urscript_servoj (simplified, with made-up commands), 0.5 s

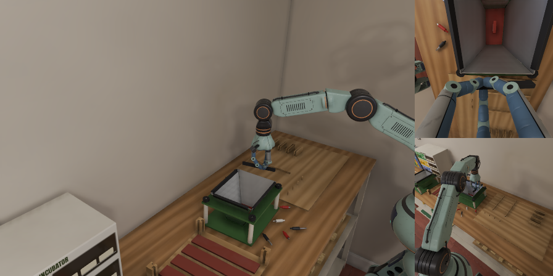R joints -24 53 48 0 79 51, 592 267 1024, -8 0 -100, 88 -46 -7, 5, tips 0 -8 145, 6 2 146, -15 7 146. Torso joints 311. Base. Camera 64 1385 1739, 53 -73 -44, -80 -60 2
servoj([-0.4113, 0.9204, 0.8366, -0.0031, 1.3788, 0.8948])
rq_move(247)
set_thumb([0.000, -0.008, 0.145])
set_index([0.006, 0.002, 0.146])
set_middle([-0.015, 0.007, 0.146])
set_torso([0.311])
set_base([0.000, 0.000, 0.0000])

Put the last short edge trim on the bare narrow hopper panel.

servoj([-0.4120, 0.9213, 0.8352, -0.0032, 1.3793, 0.8955])
rq_move(255)
set_thumb([0.000, 0.000, 0.140])
set_index([-0.009, -0.005, 0.136])
set_middle([0.003, -0.001, 0.137])
set_base([0.000, 0.014, 0.0000])
